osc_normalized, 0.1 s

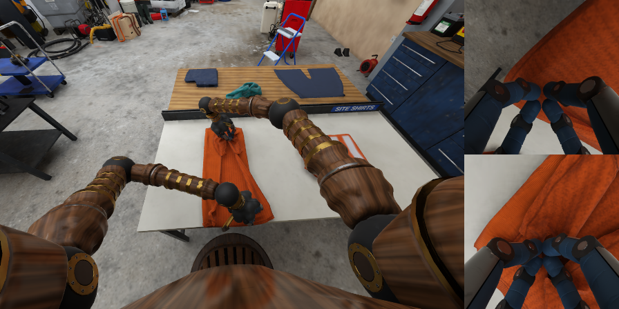R 780 -50 44, 0 -42 -91, 0 91 -42, 6, tips 0 -11 179, 13 1 178, 0 15 179, -12 2 180. L 295 -115 47, 0 -39 -92, 0 92 -39, 13, tips 0 17 178, 15 -1 178, -1 -16 179, -14 0 178. Base. Head -5 55. Camera 110 -5 805, 57 -5 -82, -9 -100 0

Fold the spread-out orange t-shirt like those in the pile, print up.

[0.000, 0.000, 0.000, 0.000, 0.000, 0.000, 1.00, 0.000, 0.000, 0.000, 0.000, 0.000, 0.000, 0.000, 0.000, 0.000, 0.000, 0.000, 0.000, -0.002, -0.023, 0.035, 0.041, -0.002, 0.000, 0.49, 0.000, 0.000, 0.000, 0.000, 0.000, 0.000, 0.000, 0.000, 0.000, 0.000, 0.000, 0.000, 0.000, 0.000, 0.000, 0.000, 0.000]
